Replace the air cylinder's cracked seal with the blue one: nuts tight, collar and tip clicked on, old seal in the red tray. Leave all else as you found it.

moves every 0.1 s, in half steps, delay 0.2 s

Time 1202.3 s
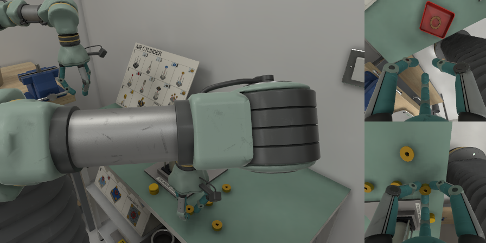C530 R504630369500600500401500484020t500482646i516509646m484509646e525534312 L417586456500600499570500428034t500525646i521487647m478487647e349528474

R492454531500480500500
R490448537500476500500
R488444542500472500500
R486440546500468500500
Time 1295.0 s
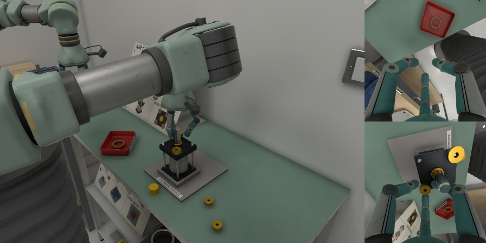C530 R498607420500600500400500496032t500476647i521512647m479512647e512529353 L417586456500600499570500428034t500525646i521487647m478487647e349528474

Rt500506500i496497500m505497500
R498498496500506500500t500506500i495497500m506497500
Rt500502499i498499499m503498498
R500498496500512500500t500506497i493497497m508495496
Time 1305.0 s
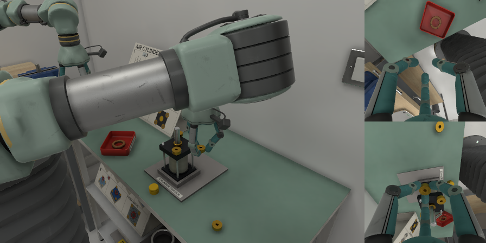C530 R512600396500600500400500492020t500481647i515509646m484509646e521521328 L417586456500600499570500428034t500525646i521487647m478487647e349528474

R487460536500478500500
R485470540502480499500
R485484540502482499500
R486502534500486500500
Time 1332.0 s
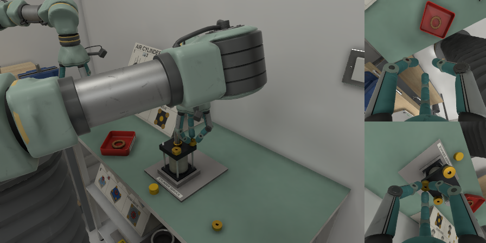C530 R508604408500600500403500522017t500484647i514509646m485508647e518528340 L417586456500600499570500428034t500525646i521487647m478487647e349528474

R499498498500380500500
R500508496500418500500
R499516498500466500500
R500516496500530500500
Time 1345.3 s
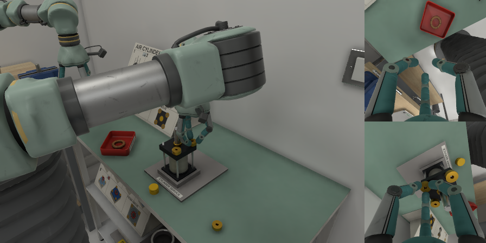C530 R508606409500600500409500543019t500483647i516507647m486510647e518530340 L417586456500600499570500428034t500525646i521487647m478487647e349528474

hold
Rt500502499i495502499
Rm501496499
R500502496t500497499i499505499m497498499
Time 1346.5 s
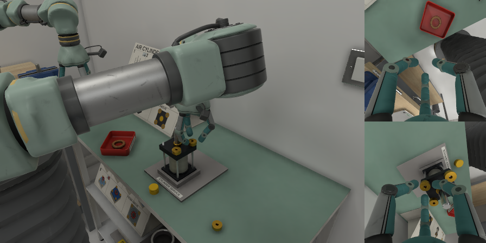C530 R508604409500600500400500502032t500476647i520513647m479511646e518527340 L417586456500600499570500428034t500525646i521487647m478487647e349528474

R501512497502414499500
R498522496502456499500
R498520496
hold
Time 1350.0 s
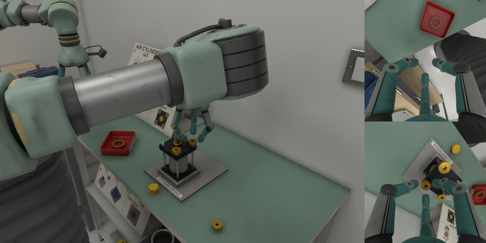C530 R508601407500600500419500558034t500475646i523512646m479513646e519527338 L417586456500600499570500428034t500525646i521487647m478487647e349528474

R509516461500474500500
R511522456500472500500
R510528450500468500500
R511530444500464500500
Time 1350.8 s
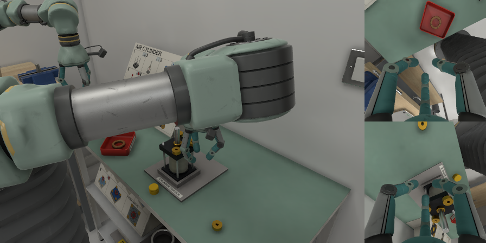C530 R513608391500600500403500525034t500475646i522512646m478513646e523530323 L417586456500600499570500428034t500525646i521487647m478487647e349528474

R513530443500462500500
R513530443500464500500
R513530443500464500500
R513532443500464500500
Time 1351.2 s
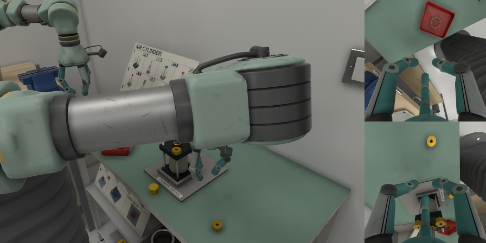C530 R515614381500600500400500502034t500475646i522512646m478513646e524532314 L417586456500600499570500428034t500525646i521487647m478487647e349528474

R513532443500464500500
R511530444500464500500
R512530446500464500500
R510526450500466500500
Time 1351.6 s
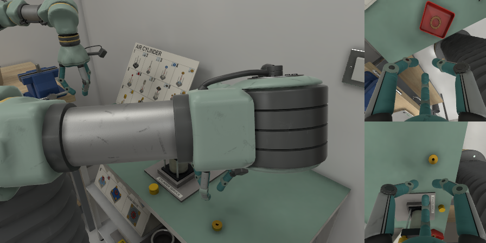C530 R518620371500600500402500479034t500475646i522512646m478513646e525534306 L417586456500600499570500428034t500525646i521487647m478487647e349528474

R510524454500470500500
R507520462500476500500e499502476 Le504500500
R507516469500482500500
R503508480500486500500
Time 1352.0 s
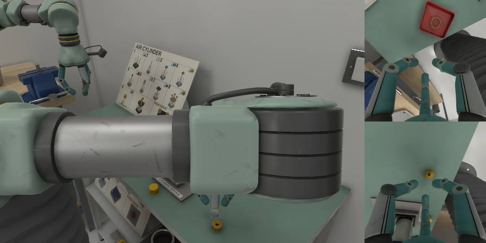C530 R520625363500600500408500461034t500475646i522512646m478513646e525536299 L417586456500600499570500428034t500525646i521487647m478487647e349528474

R502504486
R499500494500496500500
hold
hold
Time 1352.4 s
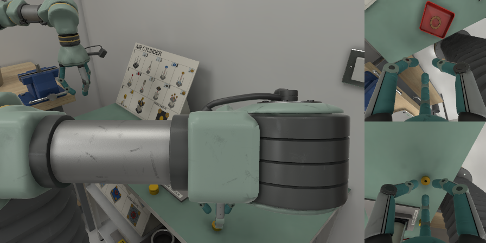C530 R521627360500600500411500455034t500475646i522512646m478513646e525536297 L417586456500600499570500428034t500525646i521487647m478487647e349528474

hold
R499498498
R499502498
R499508498
R499518498
R499530498
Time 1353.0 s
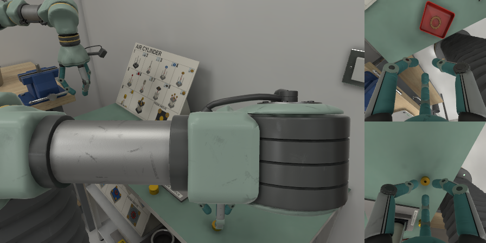C530 R521628360500600500411500455034t500475646i522512646m478513646e525536297 L417586456500600499570500428034t500525646i521487647m478487647e349528474

R499536498
R499534498
R497528499
R497518499
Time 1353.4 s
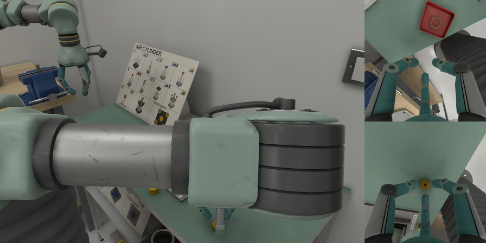C530 R521633360500600500411500455034t500475646i522512646m478513646e525540298 L417586456500600499570500428034t500525646i521487647m478487647e349528474

R499510498
hold
R499500498
hold
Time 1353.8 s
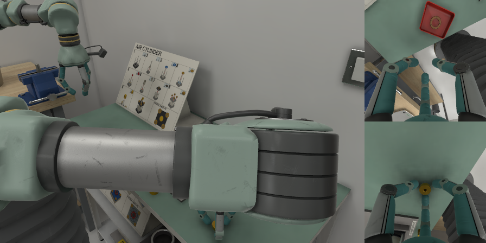C530 R521637360500600500411500455034t500475646i522512646m478513646e525541299 L417586456500600499570500428034t500525646i521487647m478487647e349528474

hold
Rt500504500i496498500m504497500
hold
Rt500504500
Rt500504500i496498500m504498500
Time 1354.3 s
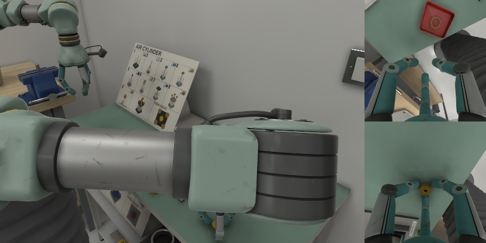C530 R521637360500600500411500455029t500478646i520511646m481511646e525541299 L417586456500600499570500428034t500525646i521487647m478487647e349528474

Rt500504500i496498500m504498500
Rt500504500i496498500m504498500
Rt500501499i498499499m502498499
Rt500505497i493496496m508495496
Rt500510495i488493493m513492493
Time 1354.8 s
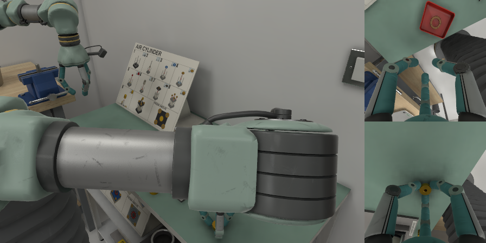C530 R521637360500600500411500455023t500481647i517510647m483510647e525541299 L417586456500600499570500428034t500525646i521487647m478487647e349528474

Rt500511495i487493493
R497492499m513493493
R497482499
R496466505500496500500
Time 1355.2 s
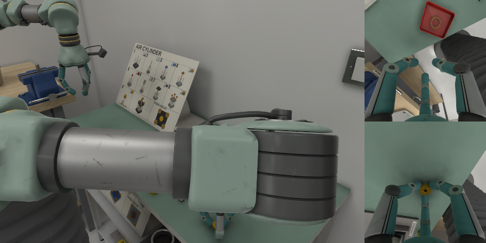C530 R521637360500600500411500455021t500482646i516509646m484509646e525541299 L417586456500600499570500428034t500525646i521487647m478487647e349528474

R490450512500492500500
R485442519500488500500
R480442526500486500500
R477448530500484500500
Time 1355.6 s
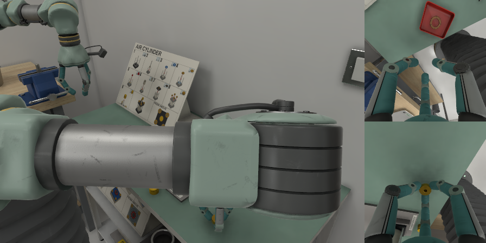C530 R520630362500600500413500451021t500482646i516509646m484509646e525538299 L417586456500600499570500428034t500525646i521487647m478487647e349528474

R475452534500480500500e501468536
R471452540500478500500
R468446546500474500500
R462440552500470500500
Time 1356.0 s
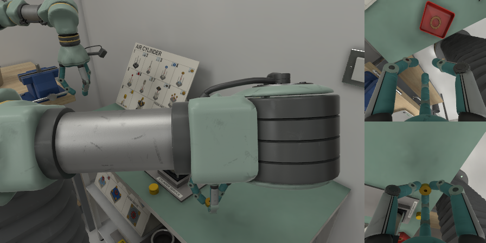C530 R516621368500600500419500442021t500482646i516509646m484509646e525532304 L417586456500600499570500428034t500525646i521487647m478487647e349528474

R459436555500468500500
R459436555500468500500
R462436556500468500500
R461436554501468502500i489492494
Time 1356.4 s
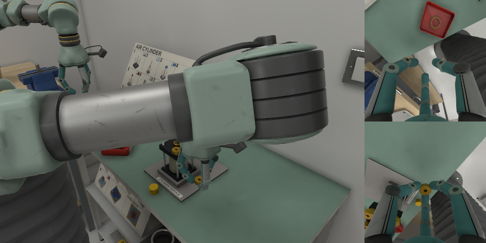C530 R509611377500600500431500428020t500482646i516509646m484509646e524525313 L417586456500600499570500428034t500525646i521487647m478487647e349528474

R461436554501470502500
R461440554500470500500
R461444554500470500500
R461452554500470500500
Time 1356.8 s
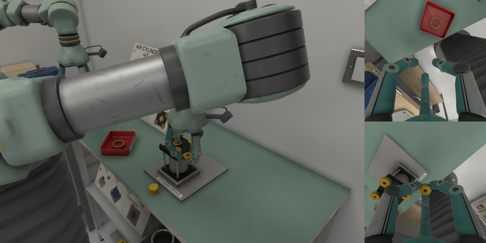C530 R502600387500600500446500416020t500482646i517508646m485509646e521518323 L417586456500600499570500428034t500525646i521487647m478487647e349528474

R461460554500472500500
R463470553501474502500
R465480550503476501500
R468490542502480499500
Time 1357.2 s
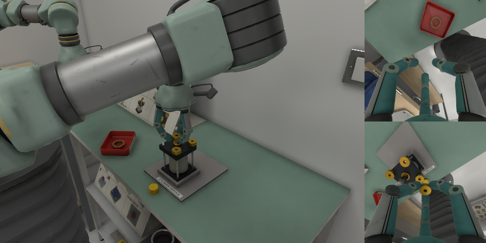C530 R495593398500600500462500408020t500482646i517508646m485509646e517514333 L417586456500600499570500428034t500525646i521487647m478487647e349528474

R472496537502482499500i488494494m511492494
R475500534500486500500
R477502530500486500500
R480510526500488500500
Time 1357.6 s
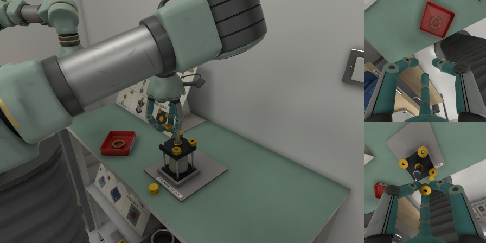C530 R490592405500600500473500404020t500482646i516509646m484509646e514513341 L417586456500600499570500428034t500525646i521487647m478487647e349528474

R483522520502490499500
R489532513502494499500
R494536505e497524520
R498536501e498520514
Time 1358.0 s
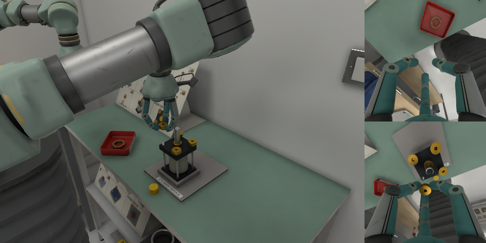C530 R487595410500600500479500402020t500482646i516509646m484509646e512516346 L417586456500600499570500428034t500525646i521487647m478487647e349528474

R499532498
R498526496
R500522496
R500514496
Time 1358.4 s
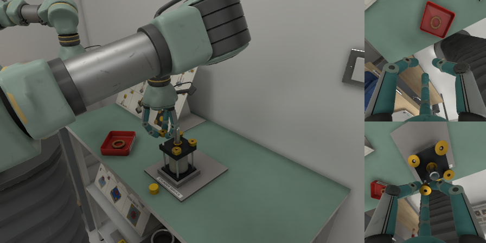C530 R487602410500600500480500402020t500482646i516509646m484509646e512519348 L417586456500600499570500428034t500525646i521487647m478487647e349528474

R501508497
hold
Ri489492494
hold
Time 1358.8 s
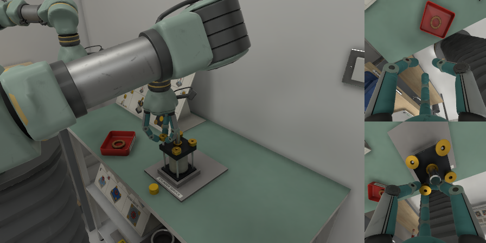C530 R487604410500600501480501402020t500482646i516509646m484509646e513520348 L417586456500600499570500428034t500525646i521487647m478487647e349528474

hold
R498498496
R499500498
R499504498
R499508498
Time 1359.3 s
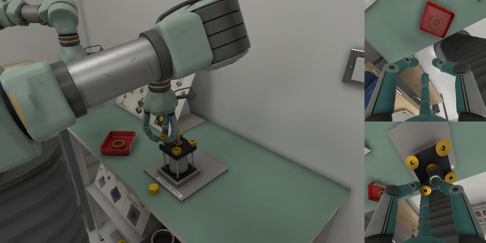C530 R487604410500600501480501402021t500482646i516508646m484509646e513520349 L417586456500600499570500428034t500525646i521487647m478487647e349528474

R498510496
R498510496
R500508496
R501506497
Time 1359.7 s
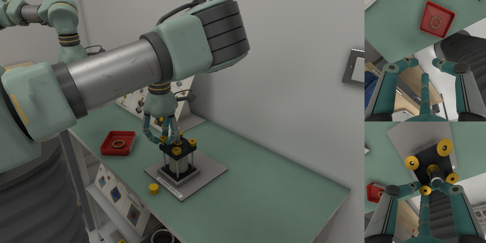C530 R486606410500600500480501402021t500482646i516508646m484509646e513522349 L417586456500600499570500428034t500525646i521487647m478487647e349528474

R501502497500510500500
R501500497500524500500
R501498497500536500500
R501498497500542500500
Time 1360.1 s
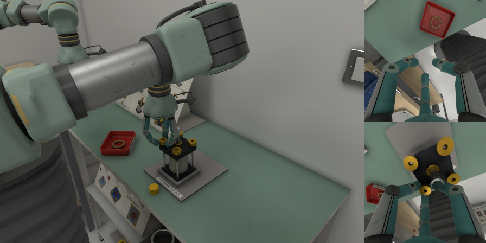C530 R486607410500600500474500403021t500482646i517508646m485509646e513523349 L416586456500600499570500428034t500525646i521487647m478487647e349528474

R501498497500544500500
R501498497500544500500
R501498497500544500500
R501498497500546500500i488494494m511491494
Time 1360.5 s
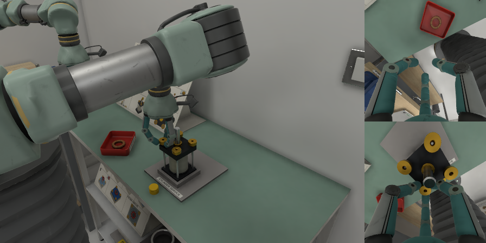C530 R486607410500600500450500413021t500482646i517508646m485510646e513524349 L417586456500600499570500428034t500525646i521487647m478487647e349528474

R501498497500546500500
R501498497500544500500
R501498497500538500500
R501498497500532500500
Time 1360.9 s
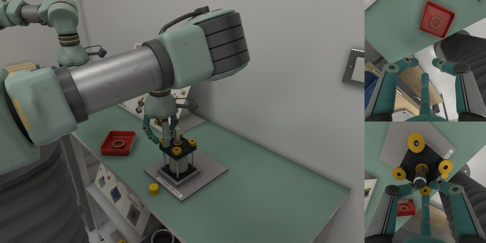C530 R486607410500600500428500431021t500482646i517508646m485510646e513525349 L417586456500600499570500428034t500525646i521487647m478487647e349528474

R501498497500520500500
hold
hold
Ri487494494m511490493
